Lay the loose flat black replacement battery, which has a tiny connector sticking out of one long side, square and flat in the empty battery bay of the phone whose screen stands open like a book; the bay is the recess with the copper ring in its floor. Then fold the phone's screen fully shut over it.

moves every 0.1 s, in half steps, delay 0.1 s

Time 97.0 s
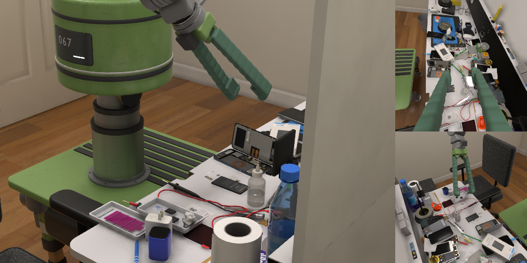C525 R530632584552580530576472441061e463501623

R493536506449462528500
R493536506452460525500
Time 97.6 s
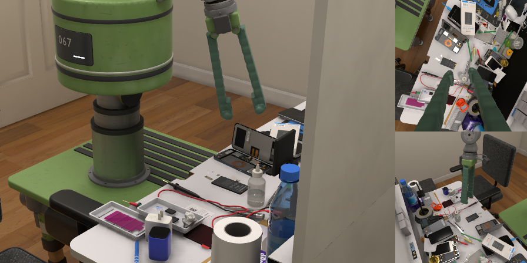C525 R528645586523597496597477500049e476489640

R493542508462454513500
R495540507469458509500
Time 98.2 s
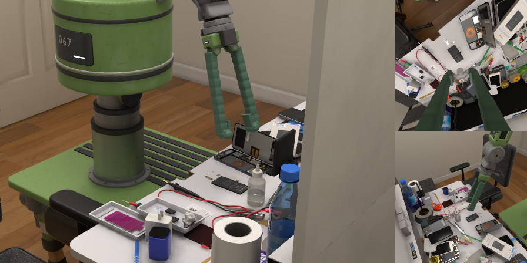C525 R526658589523593470585496552049e485492643

R494548510480462494500
R492558512479460488500
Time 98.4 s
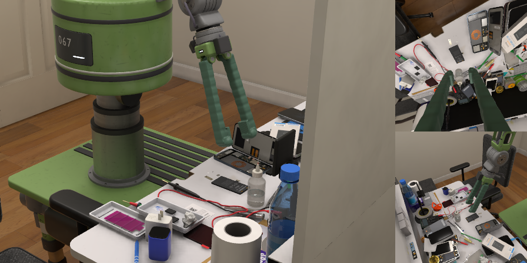C525 R525663590529590467577498564049e485495640

R492552512482466485500
R493536508489478488500
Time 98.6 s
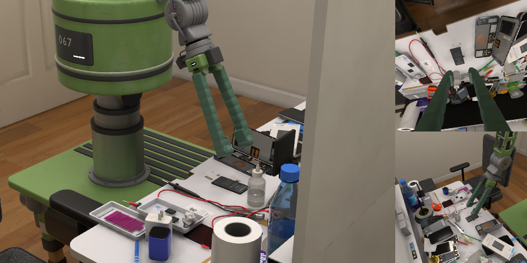C525 R525670591538586466566500575049e485502634

R497518505494490491500
R498508502
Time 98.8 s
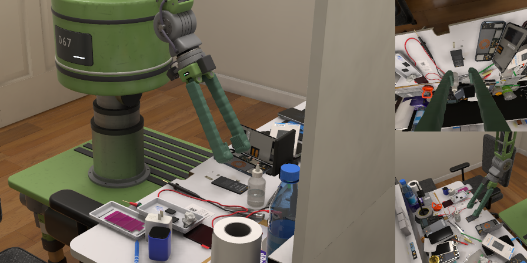C525 R524673592544583466561500579049e484507628

hold
hold
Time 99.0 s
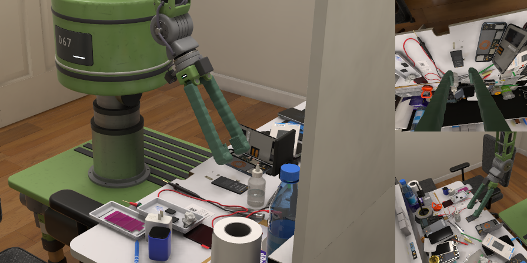C525 R524674592545582465561500579049e483509627

R502500500
R505508495
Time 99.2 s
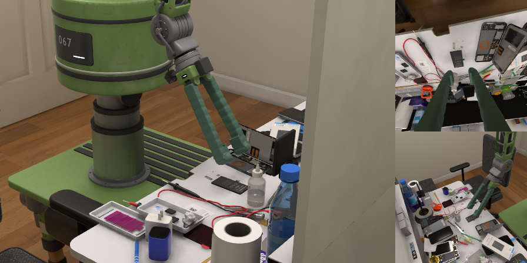C525 R524674592545582465561500579049e483509627

R508520490
R514536481500498500500
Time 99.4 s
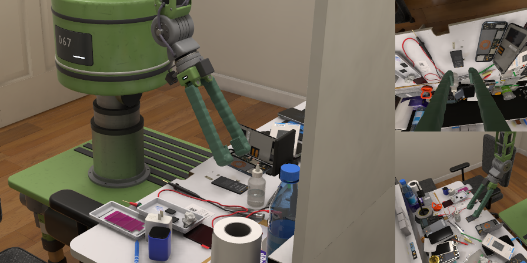C525 R525675591545582465561500579049e483510627

R517548476
R518546478
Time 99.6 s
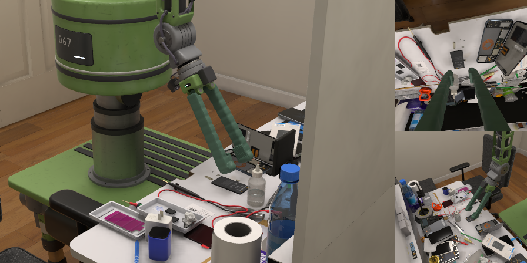C525 R527679589545582466560500580049e484514625

R513538485
R506530490
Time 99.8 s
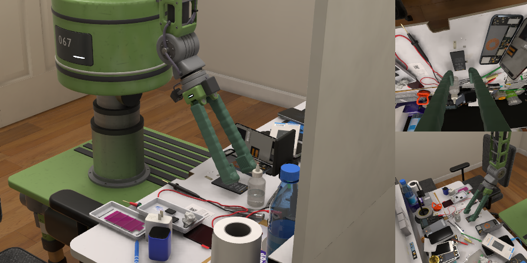C525 R529684587545582466560500580049e486519623

R503524495
R502518500
